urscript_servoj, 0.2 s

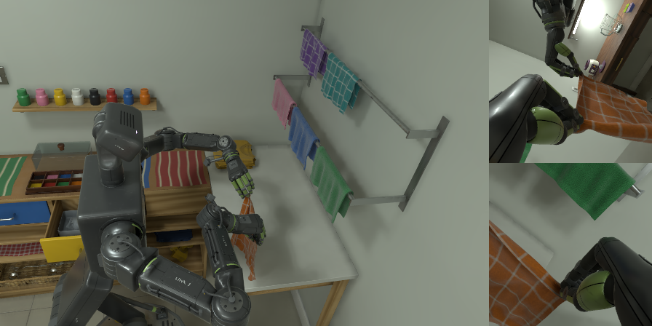R joints 89 43 -86 137 34 -91 87, 455 -101 460, 35 2 -94, 93 7 35, 0, tips 13 38 125, 18 46 124, 4 47 125, -13 47 122, -28 49 109. L joints 52 55 -46 104 126 -53 -86, 470 110 455, 39 -56 -73, 29 83 -48, 0, tips 14 -44 124, 23 -47 125, 4 -51 127, -13 -47 122, -27 -49 109. Torso joints 471. Base. Camera 131 -857 1383, 25 76 -60, 96 -25 10
servoj([1.5482, 0.7562, -1.5066, 2.3852, 0.5876, -1.5801, 1.5192]) # right
rq_move(255) # right
set_thumb([0.013, 0.038, 0.125]) # right
set_index([0.018, 0.046, 0.124]) # right
set_middle([0.004, 0.047, 0.125]) # right
set_ring([-0.013, 0.047, 0.122]) # right
set_little([-0.028, 0.049, 0.109]) # right
servoj([0.8993, 0.9514, -0.8092, 1.8209, 2.1995, -0.9220, -1.5056]) # left
rq_move(255) # left
set_thumb([0.014, -0.044, 0.124]) # left
set_index([0.023, -0.047, 0.125]) # left
set_middle([0.004, -0.051, 0.127]) # left
set_ring([-0.013, -0.047, 0.122]) # left
set_little([-0.027, -0.049, 0.109]) # left
set_torso([0.471])
set_base([0.000, 0.000, 0.0000])

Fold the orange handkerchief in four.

servoj([1.5426, 0.7579, -1.5102, 2.3560, 0.5781, -1.5518, 1.5039]) # right
set_thumb([0.018, 0.062, 0.115]) # right
set_index([0.019, 0.036, 0.120]) # right
set_middle([0.005, 0.041, 0.123]) # right
servoj([0.8582, 0.9512, -0.7888, 1.8221, 2.2135, -0.8857, -1.6556]) # left
set_thumb([0.018, -0.065, 0.115]) # left
set_index([0.020, -0.037, 0.120]) # left
set_middle([0.005, -0.041, 0.122]) # left
set_ring([-0.013, -0.048, 0.122]) # left
